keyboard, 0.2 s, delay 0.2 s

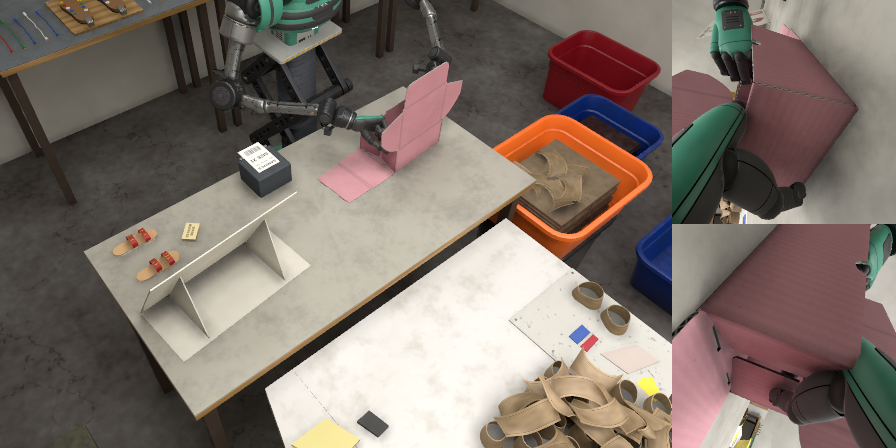R 169 1278 1402, 58 42 -70, 77 2 64, 0, tips 16 40 124, 17 51 125, 6 45 62, -10 43 56, -22 42 51. L 300 1302 1555, 20 82 -53, 78 19 60, 47, tips 16 -19 124, 21 -84 125, 4 -78 125, -13 -76 121, -27 -78 110. Base. Camera 1341, 1 76 65, 100 -1 0

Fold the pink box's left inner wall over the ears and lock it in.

L> x4 index 0 3 1 middle 0 1 0
